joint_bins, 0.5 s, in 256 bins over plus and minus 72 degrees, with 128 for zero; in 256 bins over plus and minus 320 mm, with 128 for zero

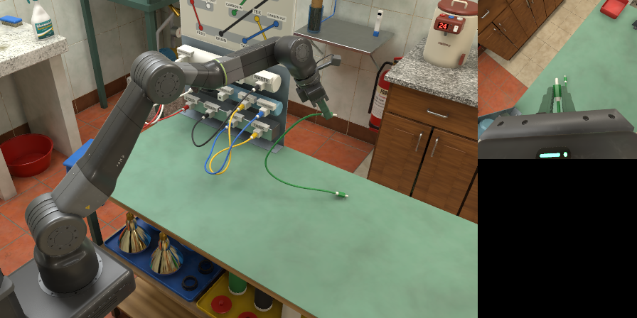R joints 19 51 33 -15 69 30, 752 -355 302, 35 -37 -86, -73 -69 0, 15. Torso joints 424. Base. Camera -306 -812 979, 65 47 -60, 60 -80 2

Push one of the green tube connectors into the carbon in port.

127 114 116 141 154 101 0 128 128 128 128
